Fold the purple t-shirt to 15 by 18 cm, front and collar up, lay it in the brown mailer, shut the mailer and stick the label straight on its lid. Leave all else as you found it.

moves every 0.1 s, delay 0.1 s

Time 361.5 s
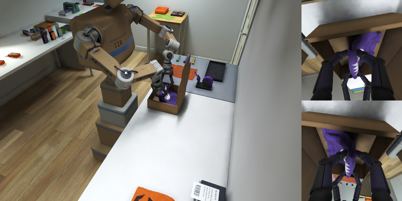C540 R516714517520595525406512532014t500483645i500514646e462642465 L527714544498595469589488457015t500517646i500486646e525641619

R498484500499500499500e505483494 L498483500499501499500e507485500
R498484500500500499500i500501500e504484495 L499484501500500499500e507485500
R498485501500500499500e504487496 L499484501500500499500e505487499
R499486501499500499500e504488497 L498485501500500499500i500499500e504488500
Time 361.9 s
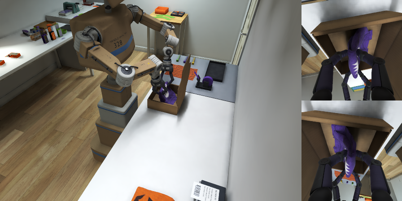C540 R515707517522595524406514532014t500483645i500514646e464636462 L527707544499595468589486456015t500517646i500485646e528636619

R499487501e504489498 L498487500e504488500
R499491501e502493499 L499492500
Re501497499
hold
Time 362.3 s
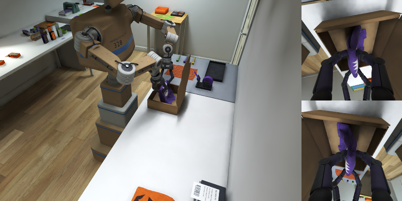C540 R515703518523595523406515532015t500483645i500515646e466632462 L527703544500595468589485456016t500517646i500484646e529632619

R498499500
hold
R499499500500500499500 L499498501499500499500
Lt500505501i500494501
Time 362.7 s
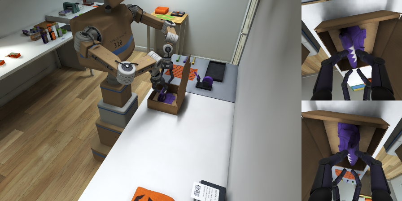C540 R515703517523595523406515532015t500483645i500515646e466632462 L526703544500595468589485456016t500517646i500484646e529631619

Rt500494501i500507501
L499499500
Lt500502500i500497500
Ri500503500
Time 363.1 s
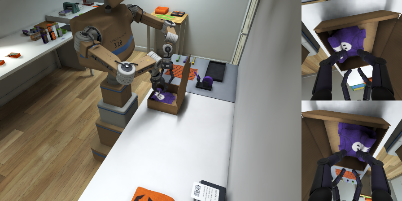C540 R516703517524594523406516532025t500478646i500520647e465632461 L527703544500594467589484456026t500522646i500479647e529632619

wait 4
Rt500502500i500498500 L499500501t500498500i500501500
R502503500t500506500i500495500 L502504500t500494500i500505500
R506509500i500495500 L505508500
R508513500t500506500i500495500 L507513499t500494500i500505500
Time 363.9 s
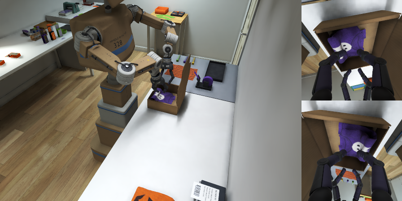C540 R516704517523594523406516532024t500480646i500520647e465632462 L527704544500594467589484456024t500520646i500479647e529632619

R508516499t500506500i500495500 L508516499t500494500i500505500
R506518499t500506500i500495500 L506518499t500494500i500505500
R504520499t500506500i500495500 L504520499t500494500i500505500
R502519499t500506500i500494500 L503519499t500494500i500505500
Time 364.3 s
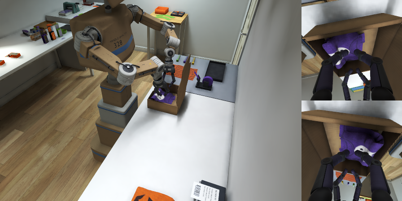C540 R520711517523595523406515532010t500487646i500514647e466635464 L530711544500595467589485456010t500512646i500485647e528635619

R501519499t500506500i500494500 L501519500t500494500i500505500
R500518500i500494500 L500517500i500505500
R500513500i500494500 L500513500i500505500
R499507500t500507497i500490496 L499507501i500506500
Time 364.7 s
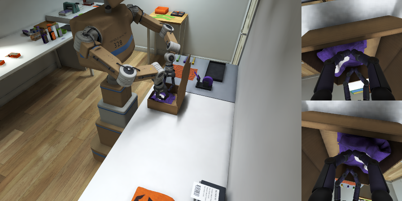C540 R521720517523595523406515532000t500494647i500509647e465639466 L532720543500595467589485456000t500506646i500490647e526639618

Rt500508496i500489495 L499502501t500493497i500509496
Rt500504498i500496498 Lt500491496i500512494
Ri500495497 Lt500496498i500504497
Rt500504498i500494497 Lt500496498i500506498
Lt500497498i500505498
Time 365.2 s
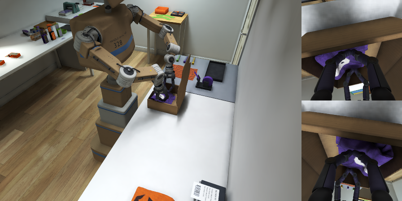C540 R521722517523594523406516532000t500495646i500507647e465640467 L532722543500594467589484456000t500505646i500492647e526640618

Rt500503498 L499498500
R500498501 L499498499
Ri500495497
Ri500495498
Li500505498
Lt500497499
R499499500
R499500500i500495498 L499500501
R499501500 L499501501t500497498i500504498
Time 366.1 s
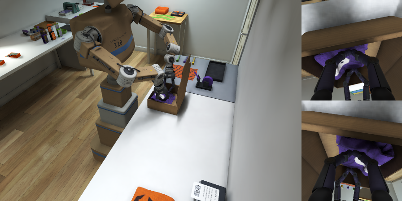C540 R521722517524594523406516532000t500494646i500507647e465640467 L532722543500594467589484456000t500505646i500492647e526640617

R498501500t500503499 L499502501
R498502500 L499502500t500498498
R499502500t500502498 L498502500
R499502500501500500500i500496498 L498502500
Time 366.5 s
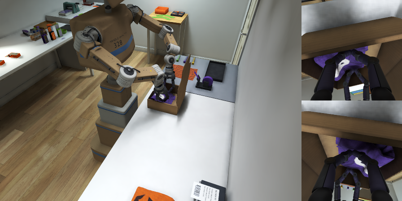C540 R521723517524594523406516532000t500494646i500507647e465641467 L532723543500594467589484456000t500506646i500492647e525641617

R498502500 L499502501
R498503500t500503499 L499502501
R499503501t500508497i500491496 L499503501t500495499
R499503501t500517492i500478488 L499503501t500487495i500516492
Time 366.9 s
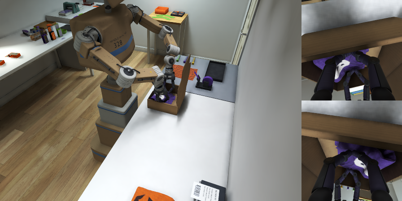C540 R521725516523594524406515532000t500494645i500507646e464641467 L532725543500594467589485456000t500506645i500493646e525641617

R498503500t500524487i500468479 L499503500t500479489i500527483
R498503500t500523487i500467479 L499502500t500476486i500533479
R499502500 L499502501500499500500
R499502500500499500500 L499503501
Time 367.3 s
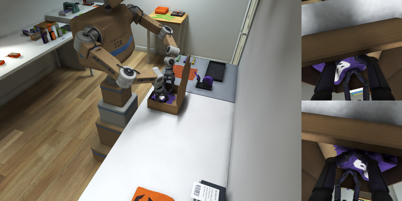C540 R521727517523594524406515532000t500497645i500507646e464642468 L532726543500594467589485456000t500503645i500493646e524642617

R499503500t500522487i500466479 L499503501
R498503500 L498503500
R498502500 L499502501
R498502499 L499502501
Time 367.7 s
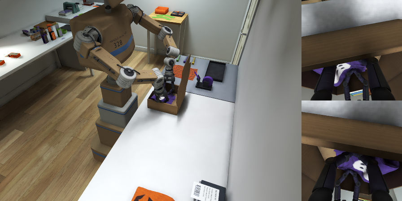C540 R521728517523594524406515531000t500497645i500507646e464643469 L532728543500594467589485457000t500503645i500493646e524643617

R499503499 L499502501
R499498500 L499498500
hold
L499498500
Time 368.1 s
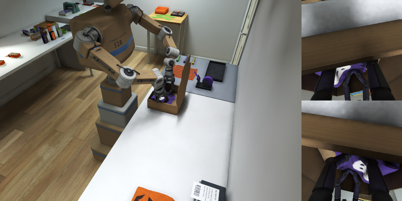C540 R521728517523594524406515531000t500497645i500507646e464643469 L532729543501594467589485457000t500503645i500493646e524643617

hold
hold
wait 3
R500499499 L500499500
R501499498 L502499499
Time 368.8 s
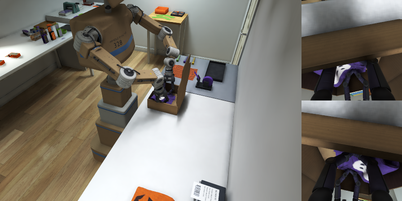C540 R521728517523594524406515531000t500497645i500507646e464643469 L532728543501594467589485457000t500503645i500493646e524643617

R503499498499500499500 L503499499499500499500
R504499498 L504499498
R504499498499500499500 L504499499500500499500
R505499498500500498500 L505498498500500498500
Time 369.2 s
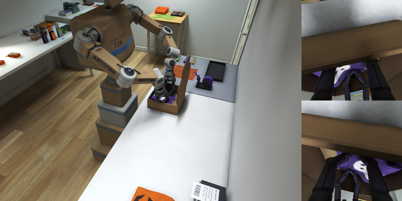C540 R523728516524594523406516531000t500497645i500507646e465642469 L533729542501594466589484457000t500503645i500493646e524643616

R504499499500500498500 L504499498
R504499498 L504499498499500499500
R505499498499500499500 L505499498499500499500
R505499498499500498500 L505499498499500498500
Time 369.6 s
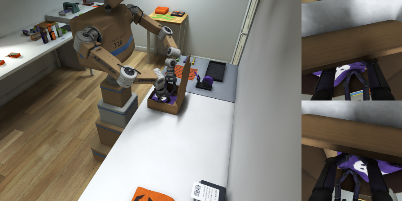C540 R525728515525594523407518531000t500497645i500507646e465642470 L536729541503594466589482457000t500503645i500493646e524643615

R504499498 L504499498
R504500498 L504499499
R504500498499500499500 L505499498499500498500
R504499498499500498500 L505499498
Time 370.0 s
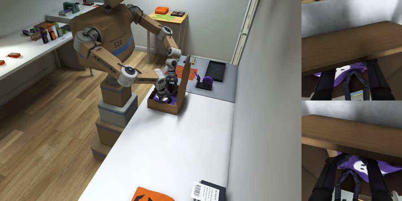C540 R527728514527594522407519531000t500497645i500507646e466642470 L538729541504594465588480457000t500503645i500493646e524642614

R504499498 L504499498
R505500498500500498500 L504499498500500499500
R505500498 L504499498500500498500
R503499498499500499500 L504499498
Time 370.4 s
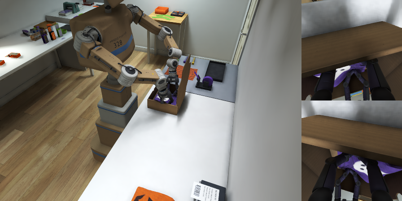C540 R530728513529593522407522530000t500497645i500507646e466642471 L540729540506593465588478457000t500503645i500493646e524642614

R503499498499500499500 L503499499499500499500
R502500499 L503499499499500499500
R501500500500500499500
hold
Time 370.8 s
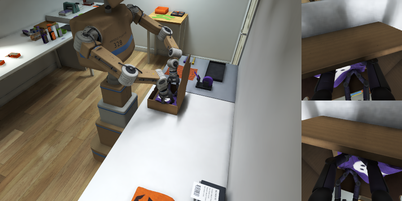C540 R531728512530593521407523530000t500497645i500507646e467641472 L542729539507593464587477457000t500503645i500493646e524642613

hold
R499498500 L499498501
R498492500 L499492501
R498485501499501500500 L499484500
R498478501i500466478 L498478500
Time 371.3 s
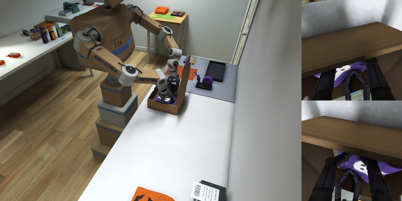C540 R531727512530593521408523530000t500497645i500507646e467641471 L542728539507593464587476457000t500503645i500493646e524642613

R497474502 L497475501
R495472502500500499500 L496472502
R494470503 L494470502500500499500
R492469503 L492468503t500479487
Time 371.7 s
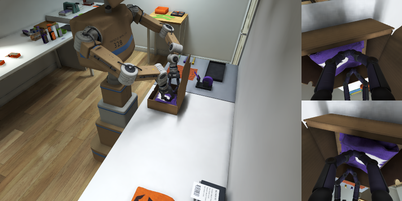C540 R531718513531593520408524531000t500497645i500507647e467637467 L542718539508593464587476458000t500503645i500493646e526637616

R491467504499500500500t500521487 L491467504t500482489i500530482
R490467503499500499500 L491467504500500499500t500489493i500521489
R490468501499500498500t500515491i500474485 L492469505500500498500t500496497i500511495
R489469499499500498500t500509495i500483491 L492468507499500498500t500501499i500503499
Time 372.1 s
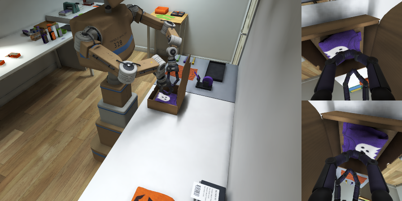C540 R528705514533593519409526531000t500497645i500507646e467632463 L539705540509593463587474458000t500503645i500493646e529632619

R489471497499500498500t500502498i500493497e499482490 L493469508499500498500i500502499e507480507
R489473495499500498500t500500499i500496498e499477488 L494473509499500498500e507476508
R488475494499500498500t500500499i500497498e498475488 L494475509500500497500e506476506
R489479495499499498500e498477490 L495479508500500498500e504479505
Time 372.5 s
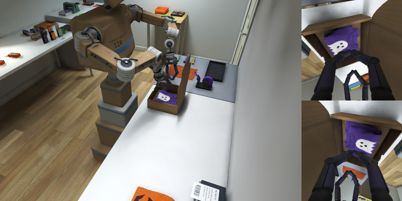C540 R523693512536592518410530531000t500494645i500507647e466624459 L536693543513591462586470459000t500506645i500492646e532624623

R491483495e498479492 L496482507e503483505
R494490497e499487496 L497489505500500499500
R497496499500500500500i500497499
L499498500500501500500
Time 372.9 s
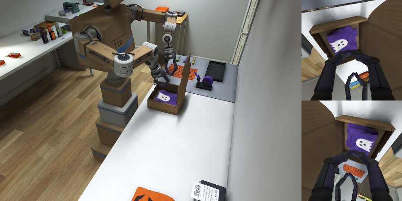C540 R520686510538591517410532530000t500494645i500507646e465616455 L535686546515591462585468459000t500506645i500492646e533617625

hold
hold
R502502498499501501500 L500503500502499501500t500499499
R505506496497502502500 L501507500504498502500t500505500i500497500e500495491
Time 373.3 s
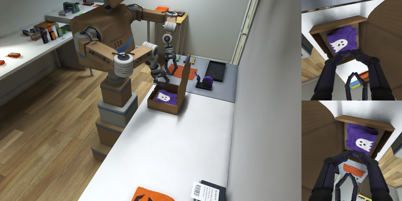C540 R520686510538591517410532530000t500494645i500507646e465616455 L535686546515591461585468458000t500506645i500492646e533617625

R507509495496502503500t500502499 L503510500505498502500t500517501i500485501e499494486
R508510494496502503500 L505511500506498502500t500523501i500478501e498496483
R508512493496503504500 L504512499507498502500e497500480
R508514493495504504500 L504513499508497502500e496501478
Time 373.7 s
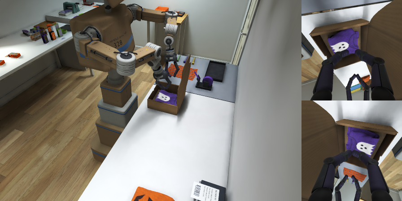C540 R523690508534593512410530531000t500494645i500507646e467616458 L537690546513594468587474458023t500521646i500481647e533616620

R508515493495503504500 L504515500508497503500e496498478
R509515493495503504500i500496499 L504516500508497503500i500499500e495495476
R508517493494504505500 L504517500509497503500e492500473
R508517494494504505500 L504518500509497503500t500499500e490504470
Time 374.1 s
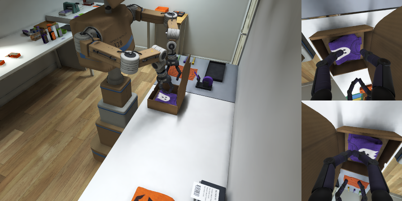C540 R527697505529596504409526533000t500494645i500507646e471618465 L539697546510597480590482459043t500530646i500470647e531615611

R507519495494504504500 L502520500510497503500i500501499
R506520496495503504500 L502520500509497503500
R504518496496502503500 L501518501507498502500t500499500
R503518496497502502500 L501518501504499501500
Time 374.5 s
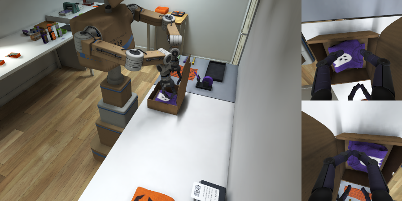C540 R531705502522598495409522536000t500494645i500507647e475620475 L541706546506600494592492462041t500529646i500471646e527617599

R502518497 L501517502502499500500
R502517498 L500518502
R501516498499500500500 L499516502
R501515498 L499515502
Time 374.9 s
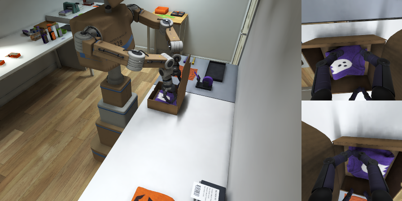C540 R532714501519598492409521537000t500494645i500507647e476624480 L541714546504600498593496463040t500529646i500472646e523622594

R500513499 L500512501
R499511499 L499511501
R499505499 L499505501
R498501500
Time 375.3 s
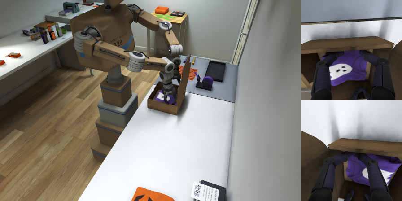C540 R533720500519598492409521537000t500494645i500507647e476628484 L542720546504600498593495463040t500529646i500472646e521625592

hold
hold
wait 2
L498499502
R497498500
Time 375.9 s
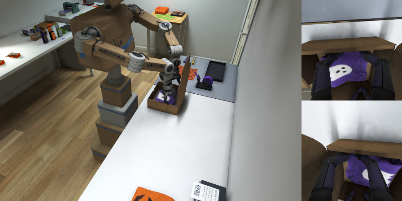C540 R533721500519598492410521537000t500494645i500507647e476628484 L542721547504600498593495463040t500529646i500472646e521626592

hold
hold
hold
R499499500 L498499501
R499501500 L498500501
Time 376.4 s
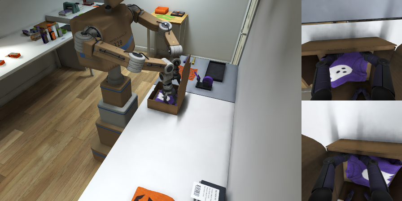C540 R533721500519598492410521537000t500494645i500507647e476628483 L542721547504600498593495463040t500529646i500472646e521626593

R498502500 L498502501
R498502501 L499503501
R498503501 L499503501
R499504500 L499503501
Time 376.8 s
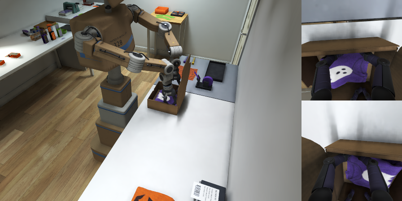C540 R533722499519598492410521537000t500494645i500507647e476629484 L542722547504600498593495463040t500529646i500472646e521627592

R499504500 L498504502
R498504500 L499504502
R498504501 L499504502500501499500
R498504500 L498504501
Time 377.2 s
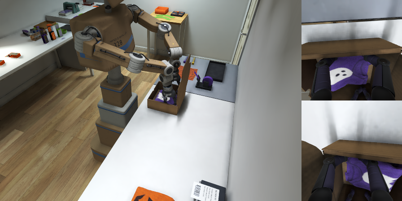C540 R533724499519598492410521537000t500494645i500507647e476630485 L542724547504600498593495463040t500529646i500472646e520628592

R498504500501500500500 L498504501
R498504500 L498504501
R498504500 L499504501
R498503500 L499503501
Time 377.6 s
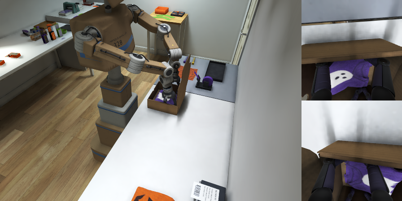C540 R533727499519598493410520537000t500494645i500507647e476632486 L542727547505600498592495462040t500529646i500472646e519630591

R499503501t500506498i500493497 L499503502
R499502501t500515494i500481490 L498502502
R498501501t500523488i500470481 L498501501
Rt500523487i500467479 L498500501
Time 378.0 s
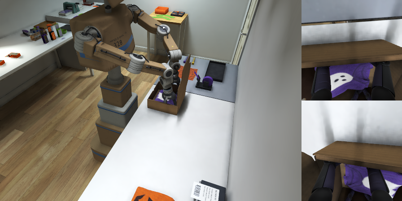C540 R533729500519598493409520537000t500495645i500507646e476633488 L542729547505600498592495462040t500529646i500472646e518631590

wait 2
Ri500467478
Rt500522487i500466478
L498498500
R498499501501500499500 L498498499499500500500
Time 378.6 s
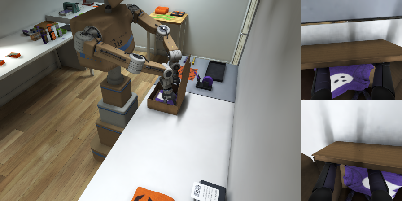C540 R533729500519598493410520537000t500497645i500507646e475633488 L542729547505600498592495462040t500529646i500472646e518631590

L497498499498500501500
R499498502501500499500 L497498499
R499498503502500499500 L497498498498500501500
R499498503 L497498497
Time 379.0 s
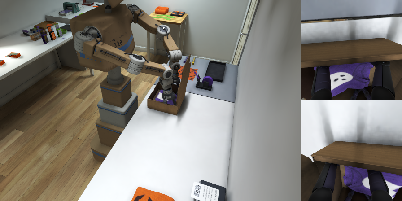C540 R533729500520598494410521538000t500497645i500507646e475634487 L542729546504600496592495462040t500529646i500472646e518631590

R499498503502499499500 L497498498498500501500
R499498503 L497498498
R498498502501500499500 L497498498498500500500
R498498502501500499500 L497498497498500500500
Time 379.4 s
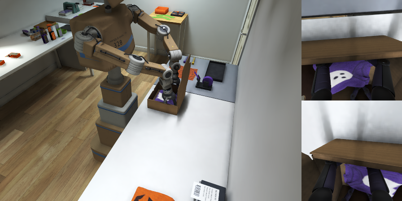C540 R534729501521598496410521537000t500497645i500507646e475634486 L541729544503600494592495462040t500529646i500472646e518631591

R499498502502500499500 L497498498
L497498499499500501500
hold
hold
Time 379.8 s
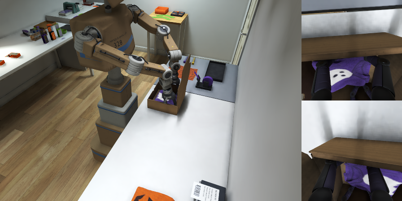C540 R534729502522598498410521538000t500497645i500507646e475634485 L540729543502600492592495462040t500529646i500472646e518632591

R497498500t500521488i500467479 L499498502
R497498499t500511493i500478487 L500497503
R497497498t500490500i500501497 L500496504
R496496498t500476501i500519500 L500496505
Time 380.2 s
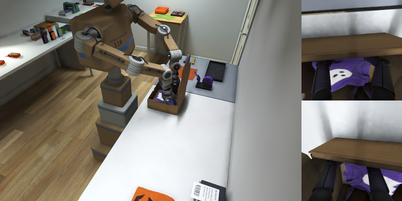C540 R534729502522598498410521538000t500497645i500507646e474634484 L541729543502600492592495462040t500529646i500472646e518631591

R496494498i500521501 L499495505
R497492498t500484501 L499493505
R497487499498500501500t500493500 L499487504502500499500
R496481500497500502500t500496500 L499481503503500498500
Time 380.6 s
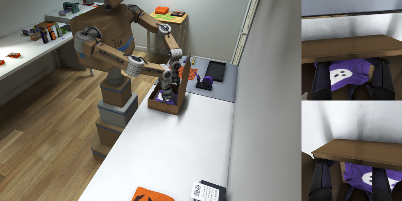C540 R533727501522597498410521538033t500474646i500524646e474633482 L541727545502600492592495462040t500529646i500472646e520630594

R496474501496500502500t500497500 L498474503504499498500
R496470501t500499500 L497470504503499499500
R494467503499500500500t500501500 L496466504500500498500
R491465504501500498500 L495464504496501497500
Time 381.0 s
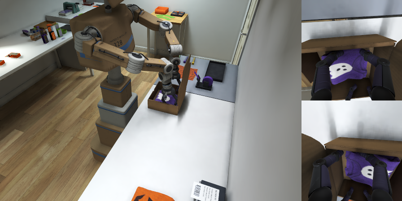C540 R532718501520598494410521537041t500470646i500527647e476627480 L541718546505600496593494463040t500529646i500472646e523624594

R487464507503500497500 L492464503494500497500
R485463508505499496500 L491464503493500497500
R485466508505499496500e494480478 L491466503492500497500e511482524
R484468508505499496500e494477480 L490467503492500498500e509481524
